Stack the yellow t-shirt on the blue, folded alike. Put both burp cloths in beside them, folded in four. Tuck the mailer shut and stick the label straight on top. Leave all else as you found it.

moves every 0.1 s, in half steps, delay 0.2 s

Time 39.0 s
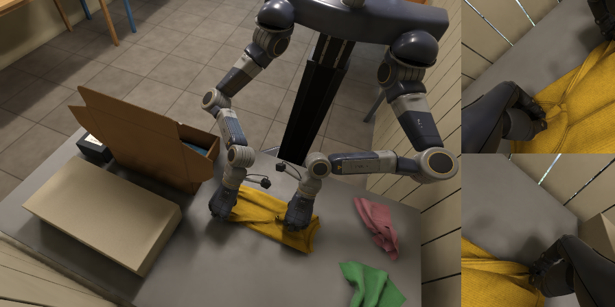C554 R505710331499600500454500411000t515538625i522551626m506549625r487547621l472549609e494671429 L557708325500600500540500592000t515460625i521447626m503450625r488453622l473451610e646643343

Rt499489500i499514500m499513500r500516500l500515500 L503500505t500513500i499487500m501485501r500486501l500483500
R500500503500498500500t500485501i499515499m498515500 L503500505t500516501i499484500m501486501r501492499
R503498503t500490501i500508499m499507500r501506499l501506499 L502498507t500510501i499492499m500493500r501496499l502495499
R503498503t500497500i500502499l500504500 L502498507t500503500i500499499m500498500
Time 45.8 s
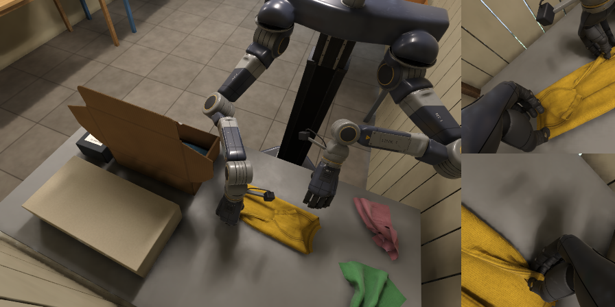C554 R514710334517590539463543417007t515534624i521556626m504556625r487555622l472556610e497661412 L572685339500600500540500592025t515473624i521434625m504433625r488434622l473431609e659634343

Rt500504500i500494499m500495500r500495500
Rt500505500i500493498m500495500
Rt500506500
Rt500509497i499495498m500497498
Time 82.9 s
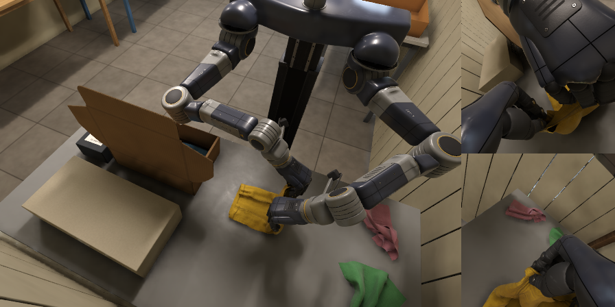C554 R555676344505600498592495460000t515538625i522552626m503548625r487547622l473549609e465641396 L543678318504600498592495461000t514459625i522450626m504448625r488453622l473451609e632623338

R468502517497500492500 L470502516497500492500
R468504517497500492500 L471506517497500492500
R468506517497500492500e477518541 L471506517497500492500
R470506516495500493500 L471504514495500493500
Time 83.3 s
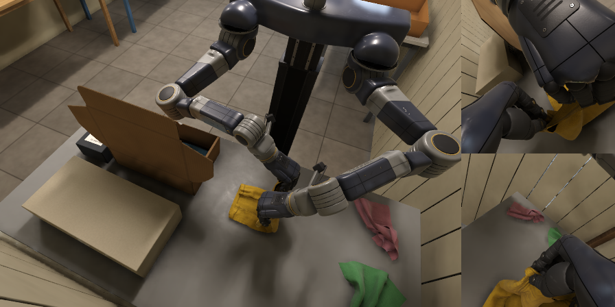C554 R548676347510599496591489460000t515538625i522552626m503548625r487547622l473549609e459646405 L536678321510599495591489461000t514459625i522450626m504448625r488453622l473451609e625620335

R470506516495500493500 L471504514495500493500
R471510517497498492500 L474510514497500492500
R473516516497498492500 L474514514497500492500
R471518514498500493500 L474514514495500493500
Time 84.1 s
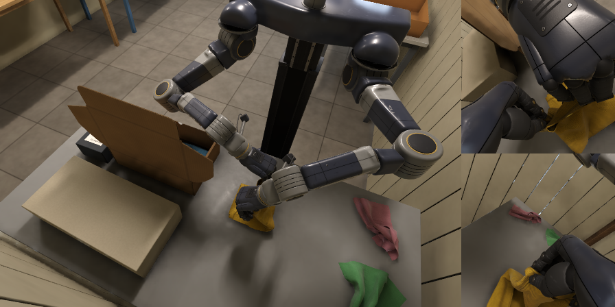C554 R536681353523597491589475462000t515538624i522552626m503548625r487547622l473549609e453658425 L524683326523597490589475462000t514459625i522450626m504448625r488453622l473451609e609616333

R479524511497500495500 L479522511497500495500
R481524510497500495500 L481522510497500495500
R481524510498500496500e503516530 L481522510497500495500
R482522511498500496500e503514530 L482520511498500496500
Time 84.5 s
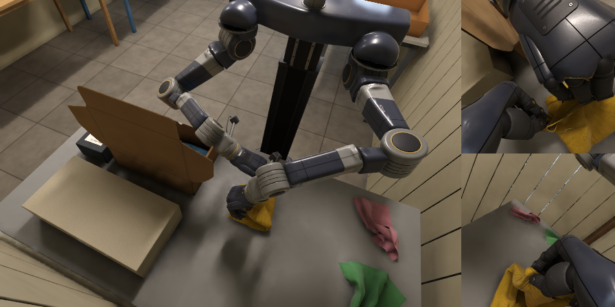C554 R530686355528595488587469462000t515538624i522552626m503548625r487547622l473549609e454664434 L519688328528595488587470462000t514459625i522450626m505448625r488453622l473451609e601618334

R482520511498500496500e507516528 L484518509498500496500
R489514506e505510515 L491512508
R497504503e500502503
R501498501500500500500e499500499
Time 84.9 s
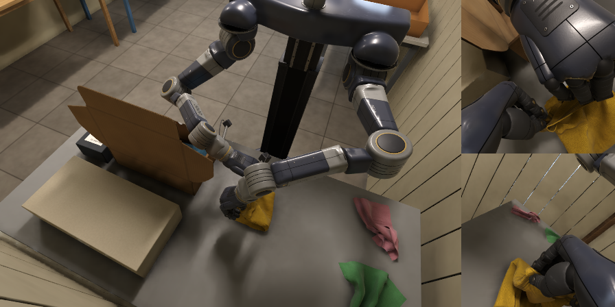C554 R526691357531594487586466462000t515538624i522552626m503548625r487547622l473549609e455667440 L515692330531594486586466463000t514459625i522450626m505448625r488453622l473451609e596619334

Re499500499
hold
hold
hold
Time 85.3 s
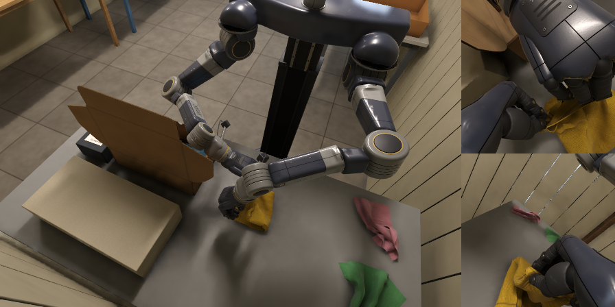C554 R526691357531594487586466462000t515538624i522552626m503548625r487547622l473549609e455667440 L515692330531594486586466463000t514459625i522449626m505448625r488453622l473451609e596619334

L503498500
hold
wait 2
R518486495502500504500 L518486495502500504500
R536472487503500508500 L538472488503500508500e549490493
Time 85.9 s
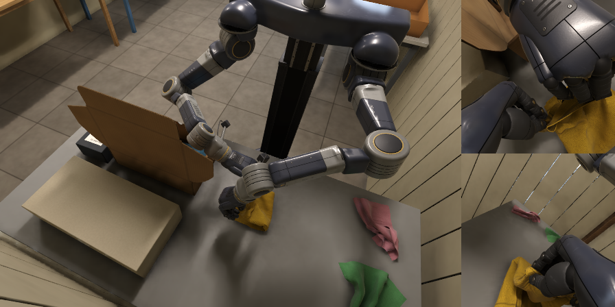C554 R526691357531594487586466462000t515538624i522552626m503548625r487547622l473549609e455667440 L516692330531594486586466463000t514459625i522449626m505448625r488453622l473451609e596619334

R546468485505500512500 L544466483503500511500e559490494
R544468483505500512500 L543466485505500512500e556496497
R542466484503500511500 L543468485506500511500e555500498
R540468485503500511500 L540470485505500510500e552502501
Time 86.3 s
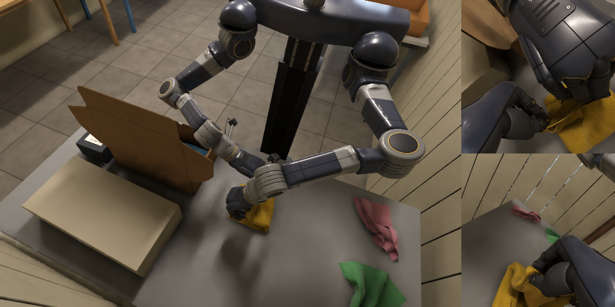C554 R533686354525596490588473462000t515538624i522552626m503548625r487547622l473549609e454659427 L522687327525596488588473462000t514459625i522449626m505448625r488453622l473451609e608617333

R539478487505500510500 L537476485505500510500e548506503
R536488487505502510500 L536484487506500511500e544510505
R535490488503502511500 L535490488505500510500
R535490488503500511500 L533490487505500510500
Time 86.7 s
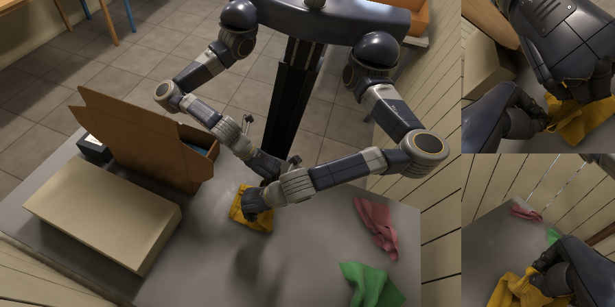C554 R541680351517598493590482461000t515538624i522552626m503548625r487547622l473549609e455652413 L531681324517598492590482461000t514459625i522450626m505448625r488453622l473451609e620618334

R535492488505500510500e523466451 L533490487506500511500
R533494487505500510500 L535492488503500511500
R533498487502500510500 L535496488503500508500
R532502488502500510500 L532500488503500508500
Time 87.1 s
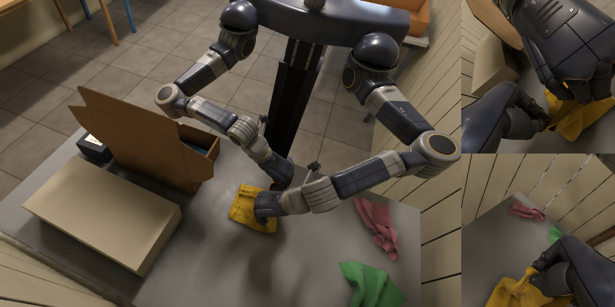C554 R549678347508600497591491460000t515538624i522552626m503548625r487547622l473549609e460645402 L538679321508600496591491461000t514459625i522450626m505448625r488453622l473451609e630622337

R532504488503500508500 L530504487503500508500
R528506490503500505500 L526504489503500505500
R503504503499500499500 L503502500501500499500e500494500
R474500517495500490500 L477500514497500492500
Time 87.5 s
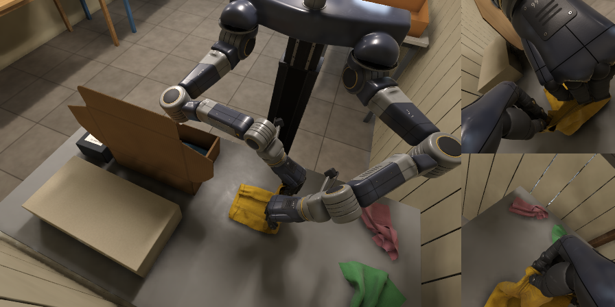C554 R556679344502600499592498460000t515538624i522552626m503548625r487547622l473549609e467642394 L545680318502600499592498460000t514459625i522450626m505448625r488453622l473451609e636626339

R457502524494500486500 L459502522494500486500
R453504525494500486500e461532559 L453506525492500485500
R455508524494498486500e464532561 L456506522492500485500
R459508522494498486500e470536564 L459506519494500486500
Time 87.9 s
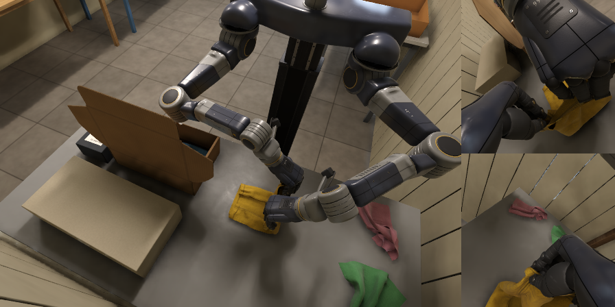C554 R551680347508600496591491460000t515538624i522552626m503548625r487547622l473549609e460648404 L540681320509600496591491460000t514459625i522450626m505448625r488453622l473451609e628621336

R462514522495500488500e479540565 L461512519495500488500
R460518521495500488500e485538565 L461518519494500489500
R463520520495500488500 L461522519494500489500
R463522520497500489500 L464522519494500489500
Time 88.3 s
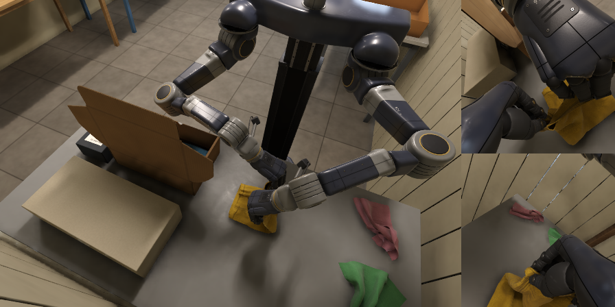C554 R542683351519598492590480461000t515538624i522552626m503548625r487547622l473549609e454656419 L531683324519598492590479461000t514459625i522450626m505448625r488453622l473451609e616618334

R466528517497500489500 L467526519494500489500
R468532517497500492500 L470530516495500490500e446502500
R470534516495500493500 L471532514497500492500e448504501
R470534516497500495500 L471532514497500495500
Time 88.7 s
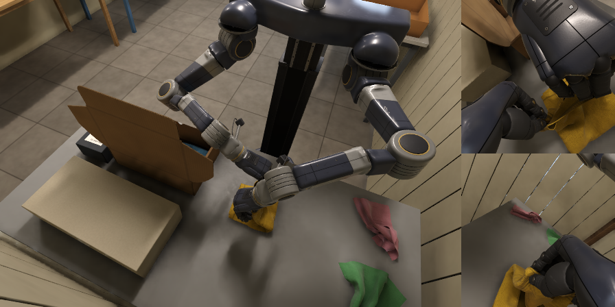C554 R534688355528595488587470462000t515538624i522552626m503548625r487547622l473549609e455664433 L523689328528595488587470462000t514459625i522450626m505448625r488453622l473451609e604618333

R477536514498500496500 L475534513497500497500
R484536512e510512528 L482534511
R485536511e508506521 L485534511
R484534509e507508517 L485530508
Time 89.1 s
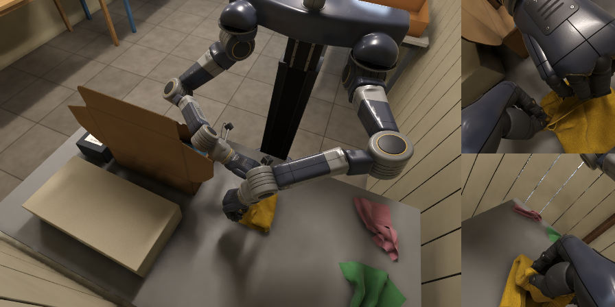C554 R528696358532594486586465462000t515539624i522552626m503548625r487547622l473549609e457670442 L517697330532594486586466463000t514459625i522449626m505448625r488453622l473451609e596621334

R491520508 L492518506
L497504503
hold
hold
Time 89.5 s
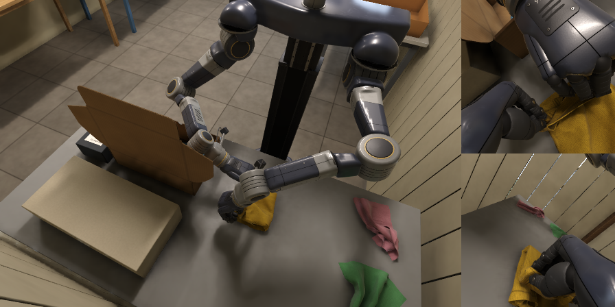C554 R525702359532594486586465462000t515539624i522552626m503548625r487547622l473549609e458671445 L515702331531594486586466463000t514459625i522449626m505448625r488453622l473451609e594624335

R497506503 L500506503
R495514506 L497512506
R495516506 L495516506501502499500
R496514504 L496514504
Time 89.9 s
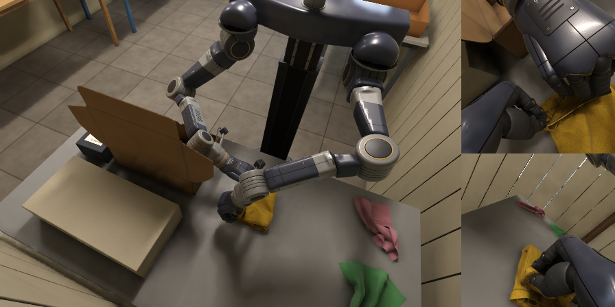C554 R524704360531594486586466462000t515539624i522552626m503548625r487547622l473549609e459671446 L514704332531594486586466463000t514459625i522449626m505448625r488453622l473451609e593625335

R497508503 L499508504
R500502503
hold
hold
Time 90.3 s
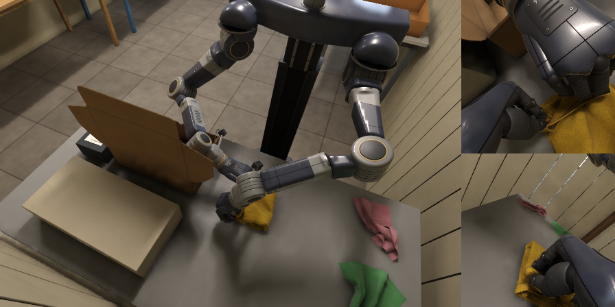C554 R523706360531594486586466462000t515539624i522552626m503548625r487547622l473549609e459672447 L513706332532594486586465462000t514459625i522449626m505448625r488453622l473451609e592626335

R501498501500500503500t505536481 L500498500500500503500t506462480
R499498501502500504500t503526488i498485494m502497497r500504500l499504501 L500498500502500504500t504473487i497513494m500506497r499496501l499496501
R499498501503500505500t501506496i499502499m501509499r499514501l499512501 L500498500502500504500t502495496i499498499m500495499r499487501l499491501
Rt500491500i499506499m501513500r500515500l499514500 L499498501502500504500t501511500i500487500m500488500r500484500l499485500
R500498503502500504500t500487501i499512500m501513500r501510499l500513499 L499498501500498506500t503514500i501488499m500488500r501490499
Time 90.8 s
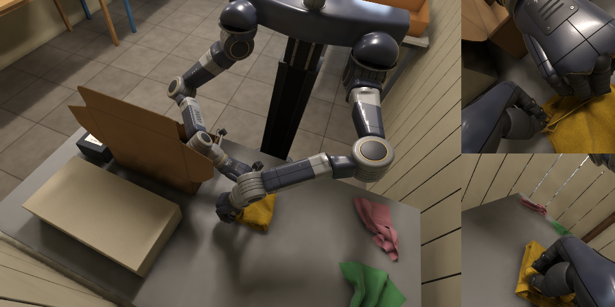C554 R523706360530595487587468462000t515539624i522553626m503550625r487550622l472551610e458671446 L513706332530595487586467462000t513458625i520448626m504446626r487450622l472449610e593627335

R500498503500500506500t500486502i500513499m501512501r501507499l501508499 L499498501502498507500t501515501i501487499r500493499l499491499
R499498501503500508500t500495500i500507499m500505500l501505500 L497498503503500508500t500506500i500495500m500497500r500496500l501495500
R496500502506500511500i500501499m500501500 L496498504505500510500
R495500503505500512500i500499500 L497500503505500512500t500499500i500501500m500501500
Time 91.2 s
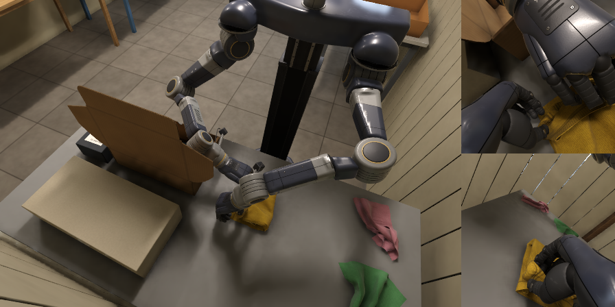C554 R522705361526596488588472461024t515527625i521566626m504566625r488564621l472567609e457670444 L512706332526596489588472462023t515472624i521434625m504434625r488436621l471434609e595628335

R496500504505500512500t500501500 L499500504506500514500i500501500
R496500504505500512500 L497500506505500512500
R495500503505500512500 L495500506505500512500e510512501
R493500505503500511500 L492500506505500510500
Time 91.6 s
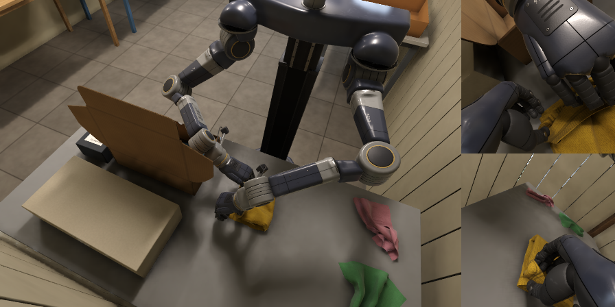C554 R521706361517598493590482460023t515528624i521566625m504565625r488566621l472568609e454666441 L511706333517598493590482461022t515472624i521434625m504435625r488434622l472432609e599632335

R489500506505500510500 L489500506503500508500
R486500506503500508500e487482491 L488500508503500508500
R486500506503500508500 L488500508505500510500
R488500508503500508500 L488500508503500508500
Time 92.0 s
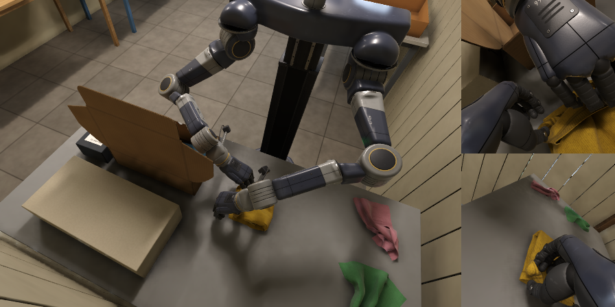C554 R518706362509600496591490460022t515528624i521566625m504565625r488566621l472568609e452662439 L508706335509599496591490460022t515472624i521434625m504435625r488434622l472432609e600634335

R488500508503500508500 L489498506503500508500
R488500508503500508500 L489498509503500508500
R488500508503500508500 L489500509503500508500
R488500505503500508500 L488500508503500508500
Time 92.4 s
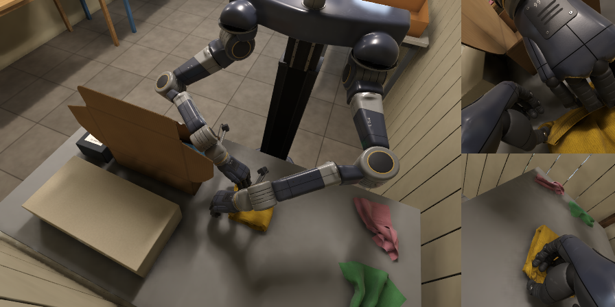C554 R514706364502600499591498460022t515528624i521566625m504565625r488566621l472568609e450660439 L505706336502600499592498460022t515472624i521434625m504435625r488434622l472432609e601638336

R488498505503500508500 L488498508503500508500
R493486505 L492486506
R500472506501500501500 L500476503500500503500
R500468506 L503470503e503480494
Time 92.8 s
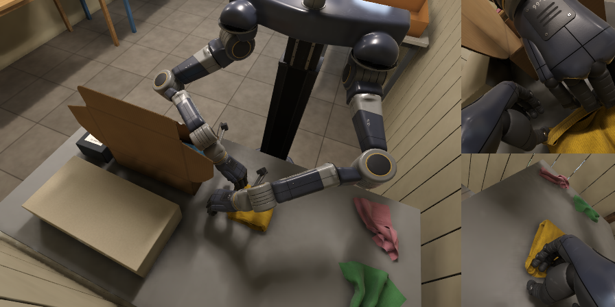C554 R511706365497600501591504460022t515528624i521566625m504565625r488566621l472568609e449658438 L502706337497600501592503460022t515472624i521434625m504435625r488434622l472432609e600640337

R500466506 L506468500500500500500
R501452514499512499500 L517462493
R500440524499524499500 L530454487500500497500
R500434530499530499500e483480531 L539450484
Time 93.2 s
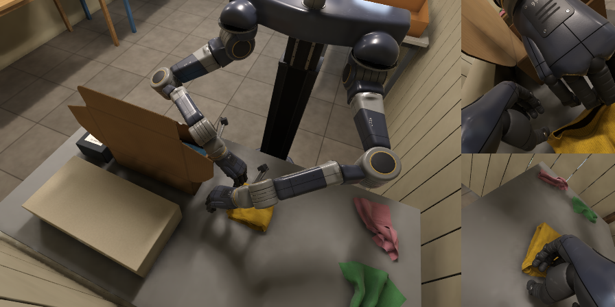C554 R511697366497600501590503456022t515528624i521566625m504565625r488566621l472568609e447655439 L503698337497600501592504460022t515472624i521434625m504435625r488434622l472432609e603635335

R503434530500530497500e484478526 L539448484499500499500
R500434527498530496500e489480525 L539450484498500496500
R500440524499528499500 L535454485
R501464517500518500500 L521472492
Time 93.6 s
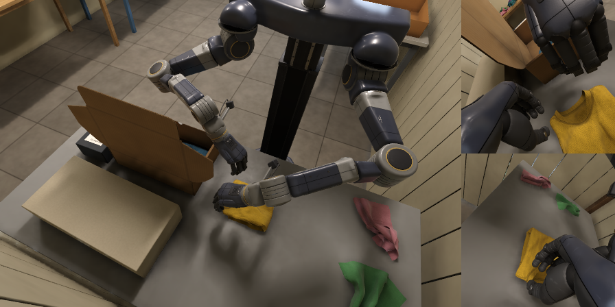C554 R511684372499600501579501439022t515528624i521566625m504565625r488566621l472568609e444650445 L510688333498600500592502460022t515472624i521434625m504435625r488434622l472432609e610629334

R502488507
L503500500
hold
hold
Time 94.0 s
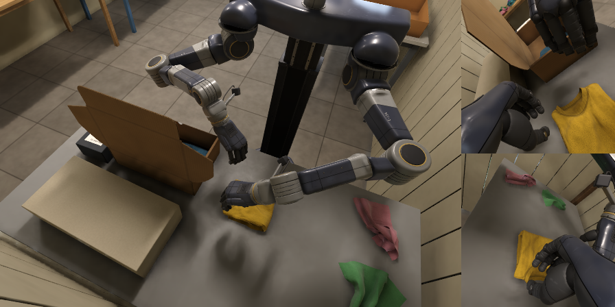C554 R511677374499600500572501431022t515528624i521566625m504565625r488566621l472568609e443649447 L514684332499600500592501460022t515472624i521434625m504435625r488434622l472432609e612627334

hold
hold
R473488521 L503502508t500509500i500492500m500491500r500491500l500491500
R443478540499500499500 L505504512t500512500i500488500m500488500r500489500l500488500e499494499
R432476549 L504506514499500499500r500490500e503494500
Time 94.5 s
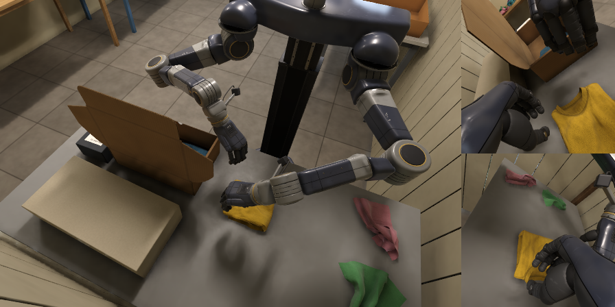C554 R507676377499600500572501431022t515528624i521566625m504565625r488566621l473568609e443649450 L514684332500600500592501460031t515476624i521430625m504430625r488429622l472427610e613628334

R433478550 L504504514
R435478549 L505506512i500499500
R435478546 L506506511
R435478546e516488560 L508506512
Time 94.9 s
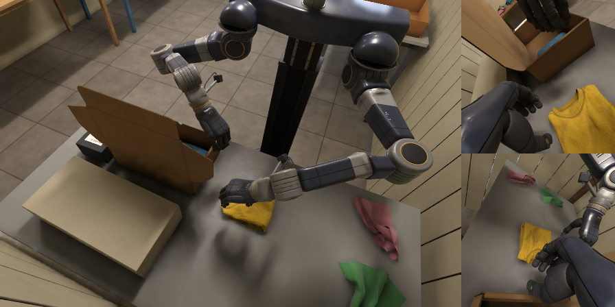C554 R493671387500600499572499431022t515528624i521566625m504565625r488566621l473568609e445648469 L515685335500600500592500460046t515483624i521423625m504423625r488422622l472420609e613627334

R433478548e517486553 L506506514
R433476548e517488547 L505506512
R433478548e518490543 L505506512
R426488547e519496536 L505508512
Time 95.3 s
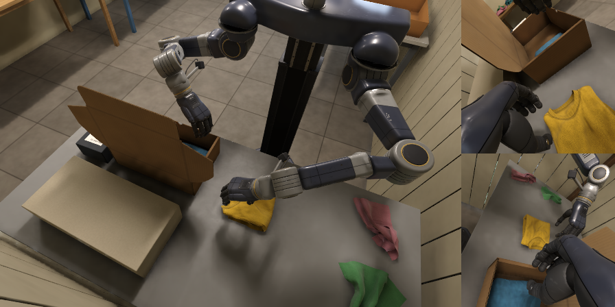C554 R476666398500600499572499431022t515528624i521566625m504565625r488566621l473568609e450647482 L516687338500600500592500460046t515484624i521423625m504423625r488422622l472420609e615628334

R419496546e516494530 L505512512
R416500543e511492523 L505514515
R416500543e508490518 L505514515
R416500546e503488511 L505514512
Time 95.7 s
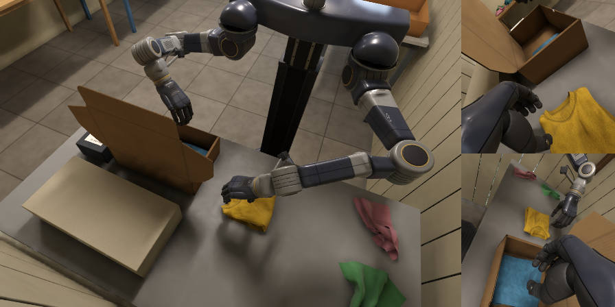C554 R460665407500600499572499431022t515528624i521566625m504565625r488566621l473568609e454646490 L517690340500600500592500460046t515484624i521423625m504423625r488422622l472420609e615629334

R416498546e499486507 L504514514
R416498543e495482503 L505514515
R416500543e492478500 L506514514
R416500546e487478494 L505514512
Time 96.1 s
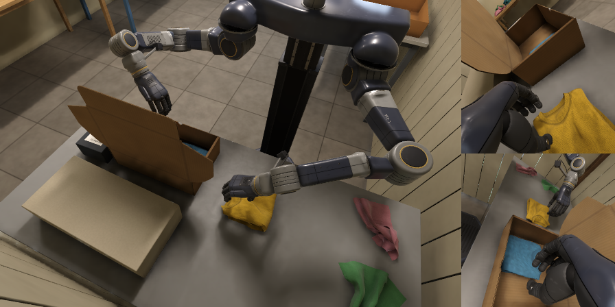C554 R440665417501600499572499431022t515528624i521566625m504565625r488566621l473568609e454643493 L517693343500600500592500460046t515484624i521423625m504423625r488422622l472420609e616630335

R416498546e482474490 L504514514
R417498544e479474484 L505514515
R423498541e479474481 L505512512
R455500524e485482487 L505506507
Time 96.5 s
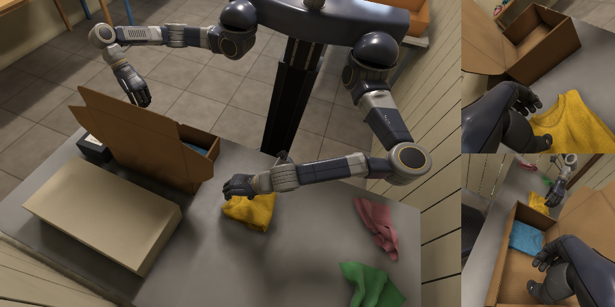C554 R421665426501600499572499431022t515528624i521566625m504565625r488566621l473568609e451638491 L518696346500600500592500460046t515484624i521423625m504423625r488422622l472420609e616631335

R488500508501500501500
hold
hold
hold
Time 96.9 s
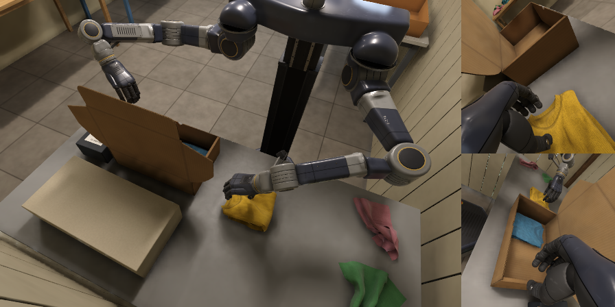C554 R415665429500600500573499431022t515528624i521566625m504565625r488566621l473568609e450636490 L518697347500600500592500460046t515484624i521423625m504423625r488422622l472420609e617632335

hold
L504516501
L506532500
L506536500500502500500
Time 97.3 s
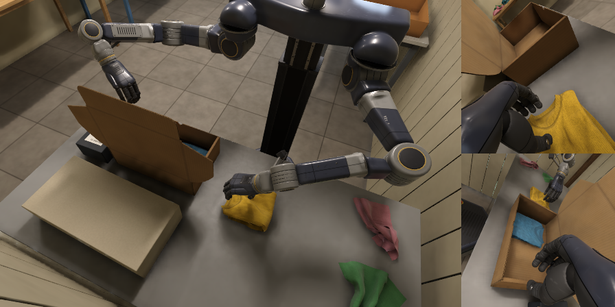C554 R415666430500600500572500431022t515528624i521566625m504565625r488566621l473568609e450636490 L518700347500600500592500460046t515484624i521423625m504423625r488422622l472420609e617633335

L506532500e497514503
L504524501
L503516503
L503512500
